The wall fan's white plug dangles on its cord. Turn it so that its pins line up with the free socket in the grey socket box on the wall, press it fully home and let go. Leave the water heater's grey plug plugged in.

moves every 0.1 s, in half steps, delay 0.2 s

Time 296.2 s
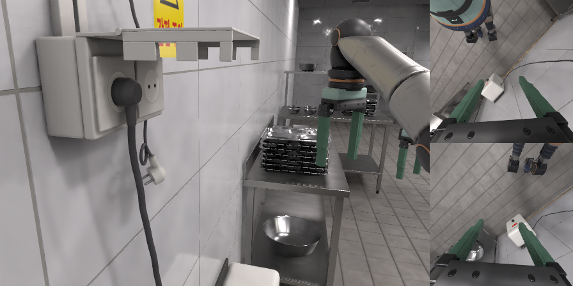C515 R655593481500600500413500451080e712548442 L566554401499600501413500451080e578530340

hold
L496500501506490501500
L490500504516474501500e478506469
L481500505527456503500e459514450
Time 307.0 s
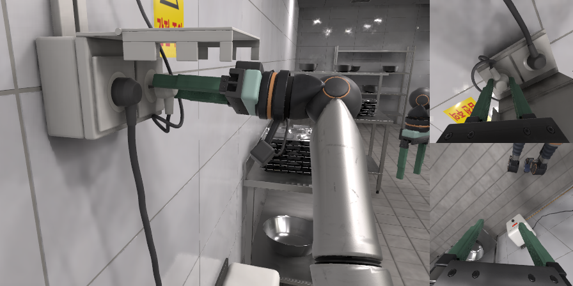C515 R655593481500600500413500451080e712548442 L484514366404495528477458412034e541574306

L473500507
L469500508
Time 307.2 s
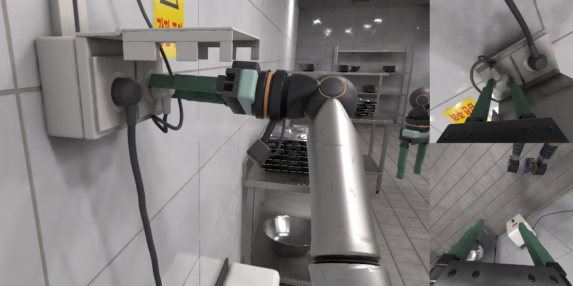C515 R655593481500600500413500451080e712548442 L483514366404496528477458412034e541574306

L465502508
hold
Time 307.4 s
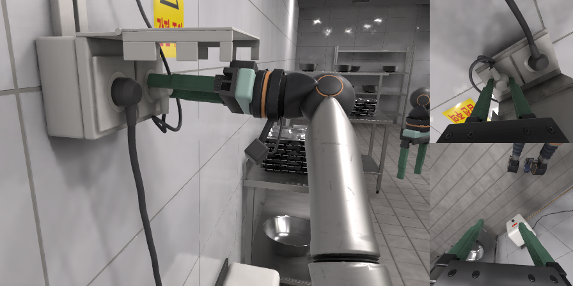C515 R656593481499600500413499451080e712548442 L482514366404497528476458412034e541573306

L473502507
L484502503
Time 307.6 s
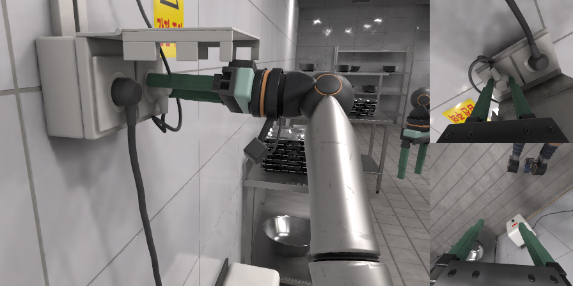C515 R655593481499600500413499451080e712548442 L481514366404496528476458412035e541573306

L494502501
L500500500
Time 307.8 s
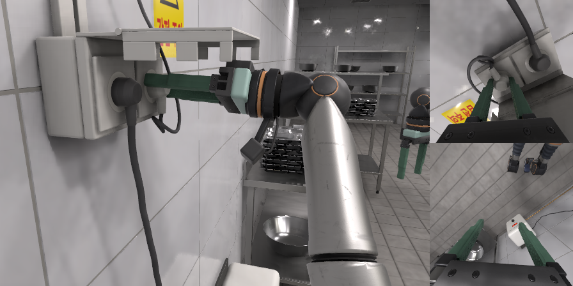C515 R655593481500600500413500451080e712548442 L481514366404496528476458412034e541573306

L504500499
L506500499
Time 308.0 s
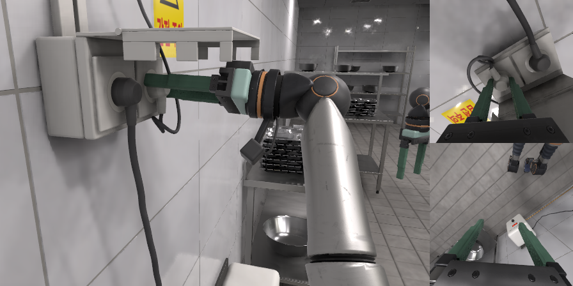C515 R655593481500600500413500451080e712548442 L481514366404495528477458412034e541573306

hold
hold
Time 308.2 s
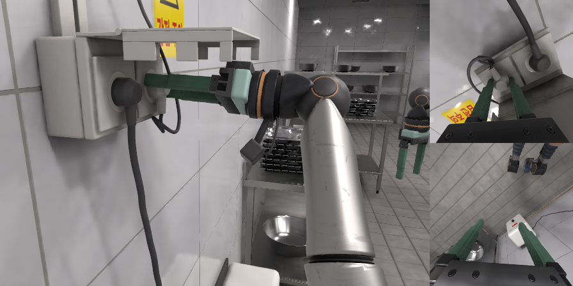C515 R655593481500600500413500451080e712548442 L481514366404495528477458412034e541573306

L506500499500498498518
hold
L504500497500500500500
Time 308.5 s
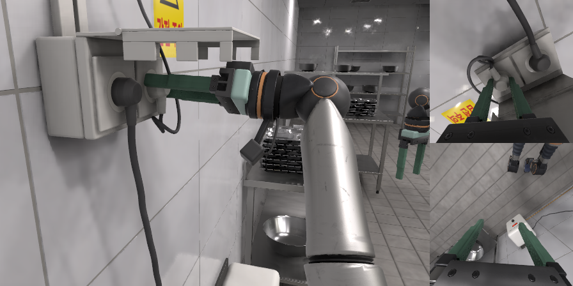C515 R655593481500600500413500451080e712548442 L481514366404495528477458412036e541573306

L500500498
L506500497
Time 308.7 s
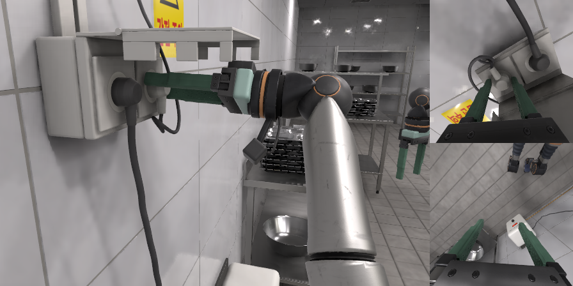C515 R655593481500600500413500451080e712548442 L482514366404496527477458412052e541573306

L518500497
L531500492502500500500
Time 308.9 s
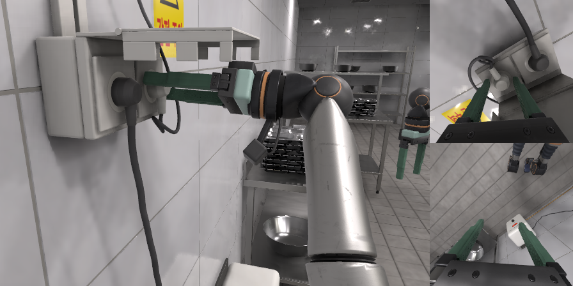C515 R655593481500600500413500451080e712548442 L482514366404496527477458412052e541573306

L542500486
L556500486506498499500
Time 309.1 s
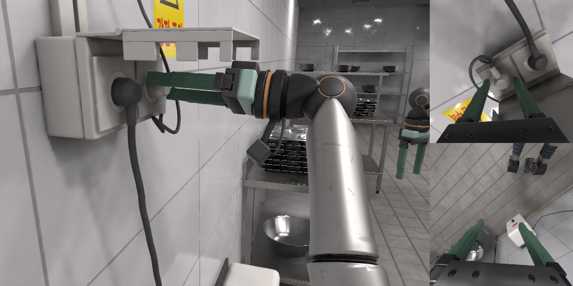C515 R655593481500600500413500451080e712548442 L486514365404496527477458412052e541574306

L569502486510498500500
L575502487514496500500
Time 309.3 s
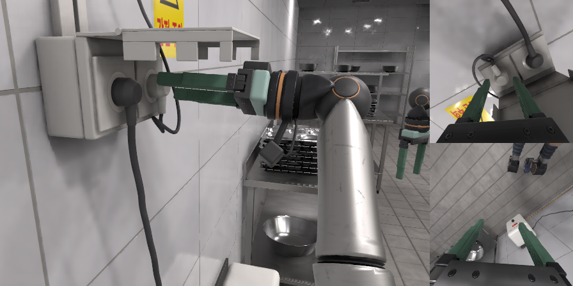C515 R655593481500600500413500451080e712548442 L490514364404495527477459412052e541574305

L574502485518496499500
L565502489518496501500
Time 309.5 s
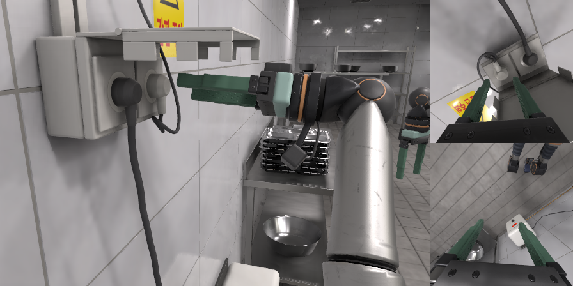C515 R655593481500600500413500451080e712548442 L498514362404494526478464410052e542574304

L550502493516496499500
L528500497512496498500
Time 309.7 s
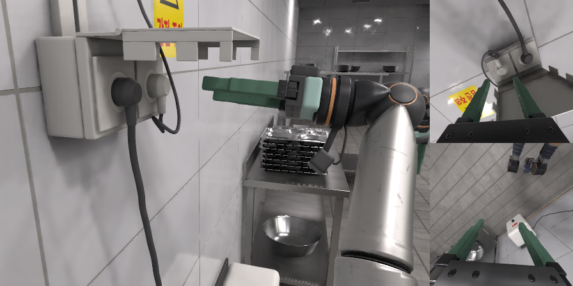C515 R655593481500600500413500451080e712548442 L506515361403492524479470407052e542573304

L512500500
L502500500500500500500
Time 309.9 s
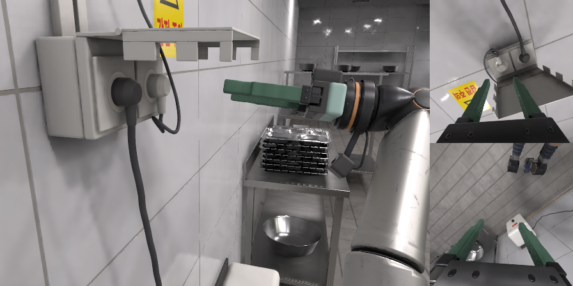C515 R655593481500600500413500451080e712548442 L511515360403491522481476405052e542571305

hold
hold
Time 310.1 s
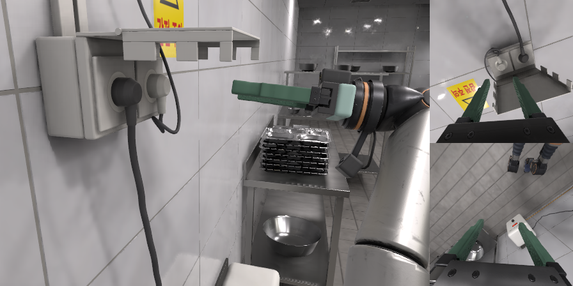C515 R655593481500600500413500451080e712548442 L512515360403491522481477405052e542571305

hold
hold
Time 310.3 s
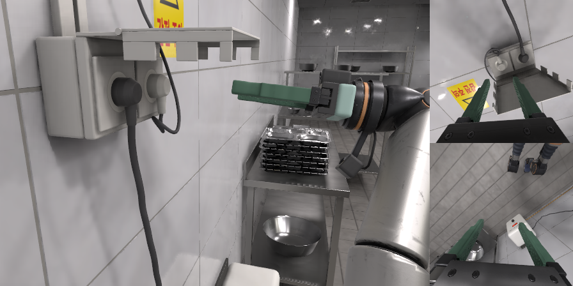C515 R655593481500600500413500451080e712548442 L512515360403491522481477405052e542571305

hold
hold
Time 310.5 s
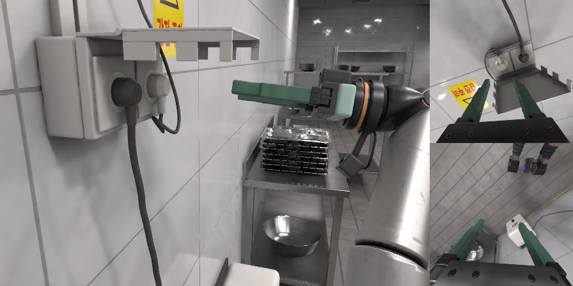C515 R655593481500600500413500451080e712548442 L512515360403491522481477405052e542571305

hold
hold
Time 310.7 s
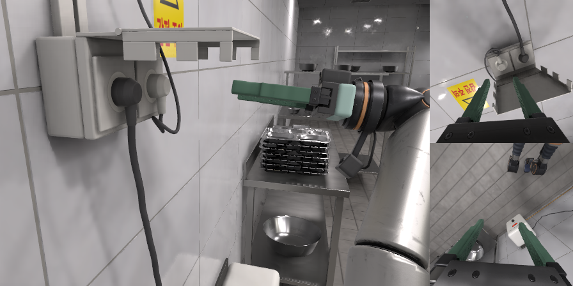C515 R655593481500600500413500451080e712548442 L512515360403491522481477405052e542571305

hold
hold
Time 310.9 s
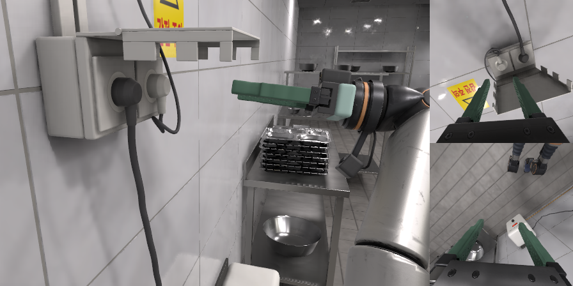C515 R655593481500600500413500451080e712548442 L512515360403491522481477405052e542571305

done
